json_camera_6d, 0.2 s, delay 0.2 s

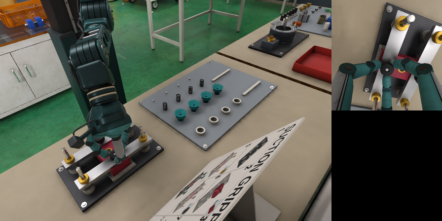R -130 109 541, -3 79 61, -51 -53 67, 28, tips 0 -21 150, 20 11 151, -19 11 151. Base. Camera 1350, -6 -75 -66
{"arm": {"position": [-0.130, 0.109, 0.541], "rotation": [-0.860, 0.290, -0.419, -0.509, -0.534, 0.675], "gripper": 0.028, "thumb": [0.000, -0.021, 0.150], "index": [0.020, 0.011, 0.151], "middle": [-0.019, 0.011, 0.151]}, "base": [0.000, 0.000, 0.000]}

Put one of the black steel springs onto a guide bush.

{"arm": {"position": [-0.130, 0.108, 0.540], "rotation": [-0.861, 0.289, -0.419, -0.508, -0.534, 0.676], "gripper": 0.037, "thumb": [0.000, -0.027, 0.153], "index": [0.023, 0.013, 0.152], "middle": [-0.023, 0.013, 0.152]}, "base": [0.000, 0.000, 0.000]}
